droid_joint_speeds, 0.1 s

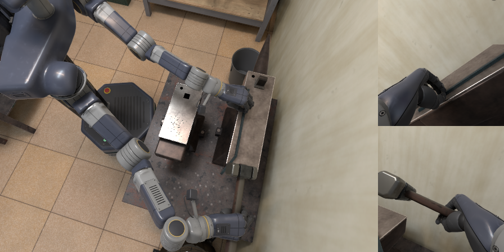R joints 52 80 16 31 45 -74 -34, 611 -638 913, 55 32 -77, 83 -31 46, 0, tips 10 55 118, 20 38 117, 5 45 82, -10 34 68, -23 35 64. L joints -42 81 -9 19 -28 -42 41, 690 -280 845, 46 -16 -87, -82 29 -49, 0, tips 15 -42 122, 21 -53 125, 4 -56 125, -13 -54 122, -28 -53 110. Torso joints 352. Camera 446 -604 1646, 3 32 -95, 100 -8 0

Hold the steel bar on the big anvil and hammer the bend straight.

[0.00, 0.29, 0.17, 0.29, 0.05, -0.44, 1.12, 1.00, 0.000, 0.000, 0.000, 0.000, 0.000, 0.000, 0.000, 0.000, 0.000, 0.000, 0.000, 0.000, 0.000, 0.000, 0.000, -0.02, 0.06, -0.02, -0.15, -0.03, 0.06, 0.06, 1.00, 0.000, 0.000, 0.000, 0.000, 0.000, 0.000, 0.000, 0.000, 0.000, 0.000, 0.000, 0.000, 0.000, 0.000, 0.000, -0.001]
